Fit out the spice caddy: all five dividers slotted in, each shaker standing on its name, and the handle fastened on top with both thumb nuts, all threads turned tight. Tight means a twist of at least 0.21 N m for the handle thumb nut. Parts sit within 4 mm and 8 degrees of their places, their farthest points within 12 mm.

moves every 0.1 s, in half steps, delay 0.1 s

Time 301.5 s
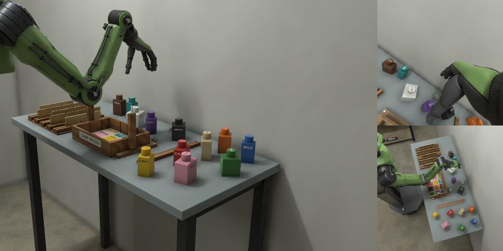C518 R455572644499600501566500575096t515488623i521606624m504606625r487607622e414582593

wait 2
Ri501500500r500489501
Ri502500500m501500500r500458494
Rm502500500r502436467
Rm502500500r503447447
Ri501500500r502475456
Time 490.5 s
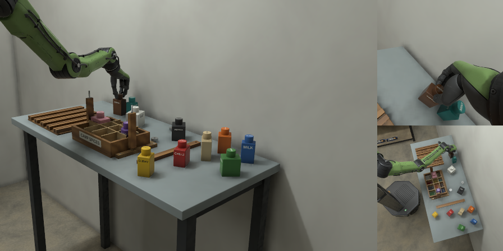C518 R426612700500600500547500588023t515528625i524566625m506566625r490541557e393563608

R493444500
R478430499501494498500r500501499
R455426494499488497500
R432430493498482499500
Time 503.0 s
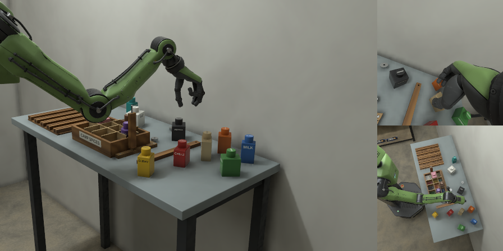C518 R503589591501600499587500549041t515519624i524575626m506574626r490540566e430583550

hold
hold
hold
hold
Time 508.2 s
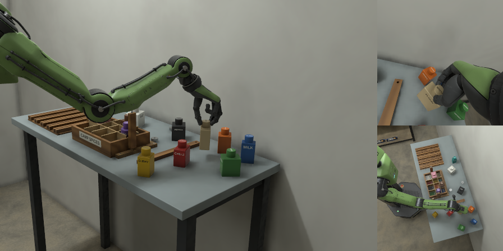C518 R519600580500600500595500532023t515526624i523565625m506564626r490541557e435580542

R436438539497480501500
R437450537499480502500t501512497
R445460531499484502500
R456472523499486502500
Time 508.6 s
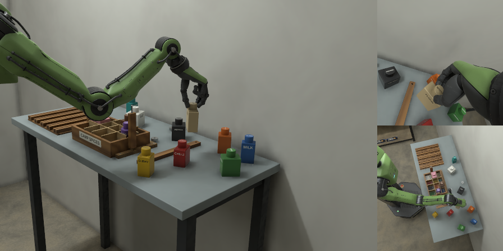C518 R507588587500600499590500544023t514526624i524564625m506564626r490543556e433581548

R469482517500490500500
R482490511
hold
R499500502499500502500
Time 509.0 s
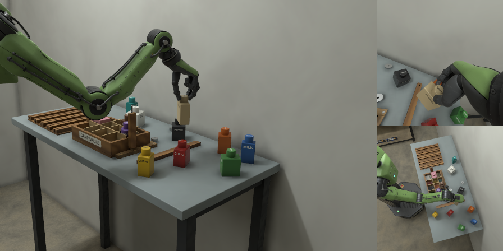C518 R500583590500600499586500550023t514526624i524564625m506564626r490543556e431581551

hold
hold
B499500501
B495500509
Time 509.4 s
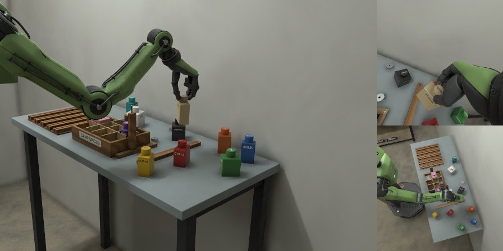C518 R500583591500600498586501551023t514526624i524564625m506564626r490543556e431581552

B488500524
R496496502 B479499540
B472499551
B466499558
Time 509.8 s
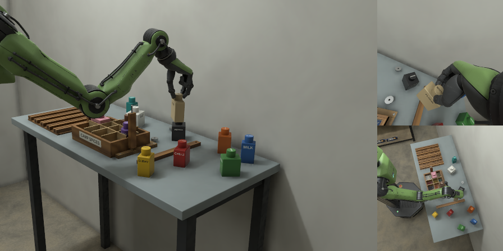C518 R493584601499600498582501557023t514526624i524564625m506564626r490543556e426581557

R497498498 B464499562
B464498565
R500500500500500500500 B468499561
B474499551
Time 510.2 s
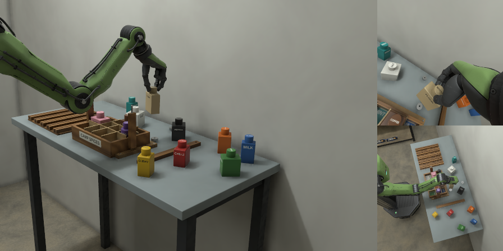C518 R468583621500600499570501571023t514526624i524564625m506564626r490543556e411581565

B481500536
B489500520
R505500499
hold
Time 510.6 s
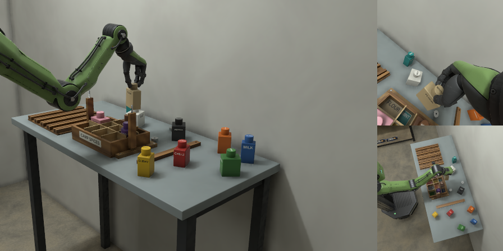C518 R451583631500600498561501579023t514526624i524564625m506564626r490543556e402581569

R502500501
hold
hold
Rt502512497m500493497
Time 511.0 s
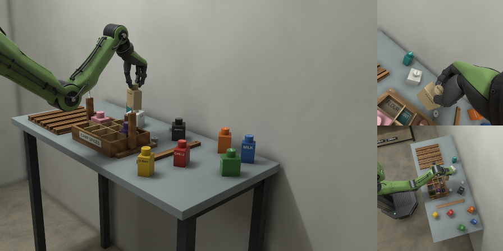C518 R452583631500600498562501579023t514526624i524564625m506564626r490543556e402581569

hold
hold
hold
B500500509
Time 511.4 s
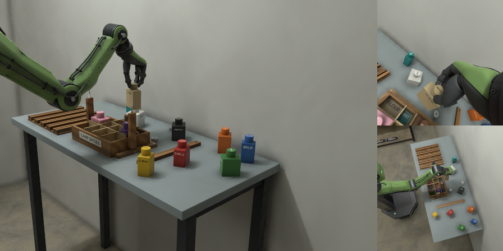C518 R452583631500600498561501579023t515526624i524564625m506564625r490543556e402581569

B500500520
B500500527
R498500503 B500500519
R500498500
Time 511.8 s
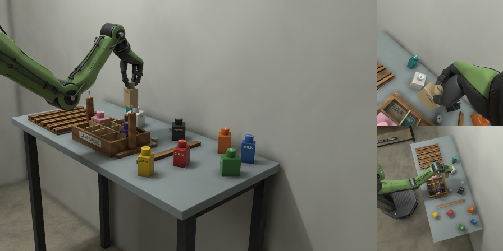C518 R447583637500600498558501582023t515526624i524564625m507564625r490543556e400581573

hold
hold
hold
hold
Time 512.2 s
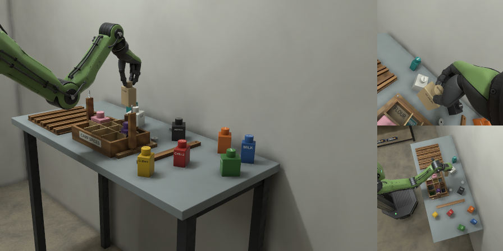C518 R446583639500600498557501582023t515526624i524564625m507564625r490543556e400581574

R489494498500498500500
R478486494500494500500
R461478491501490498500
R449476489501486498500
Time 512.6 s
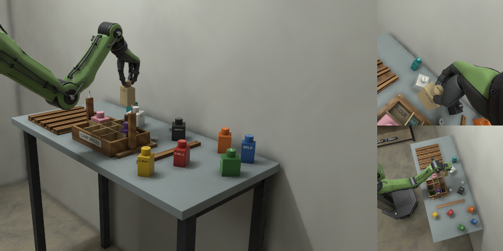C518 R444582638500600498555501583023t515526624i524564625m507564625r490543556e399581574

R436478486500482500500
R431486483500480500500
R446510482500484500500
R467532485500490500500
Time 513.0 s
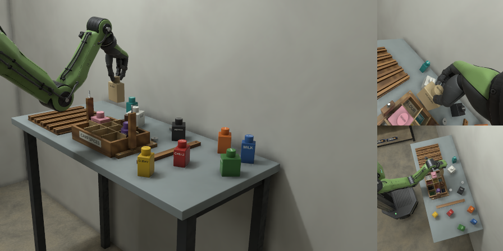C518 R432578635502600499545500589023t515526624i524564625m507564625r490543556e393584576

R488538493
R497532498500498500500
R500518500
hold
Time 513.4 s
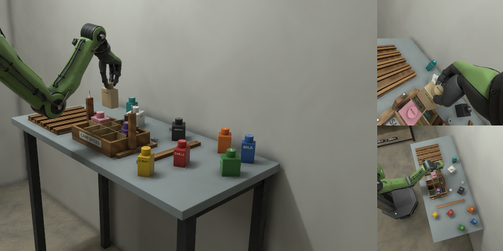C518 R428584633502600499541500591023t515526624i524564625m507564625r490543556e388589573

hold
hold
hold
R500504500
R500514500e500516500
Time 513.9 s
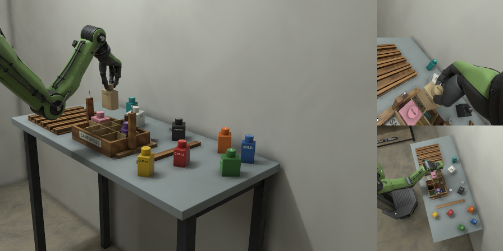C518 R428585633502600499541500591023t515526624i524564625m507564625r490543556e387589573

R500532500e502532501
R501546498e500546500
R501554498e498550496
R500552500e498548496
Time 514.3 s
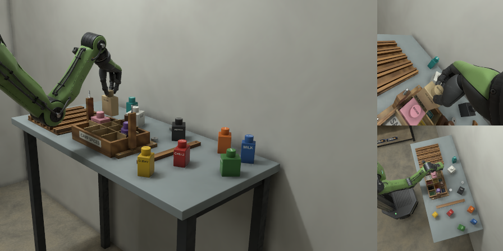C518 R428593633502600499541500591023t515526624i524564625m507564625r490543556e387595572

R500544500e500544500
R500544500e500544500
R500542500t500512497i498495499m500494498e500544500
R500542500e500544500
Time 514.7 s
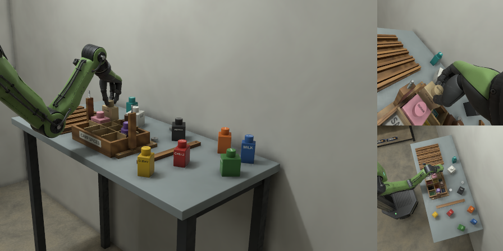C518 R428603633502600499541500591023t515526624i524564625m507564625r490543556e387605572

R500536500e502540504
R498524499e506532506
R500508500
hold
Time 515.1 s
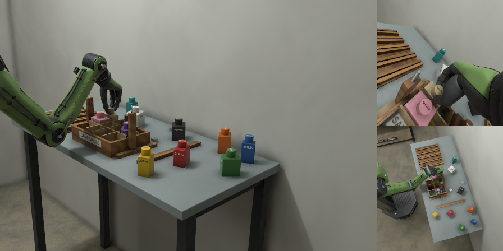C518 R428609633502600499541500591023t515526624i523564625m507564626r490543556e387613572

hold
hold
hold
Rt500507499i500496499m500496499
Rt500501500i500499500m500499500
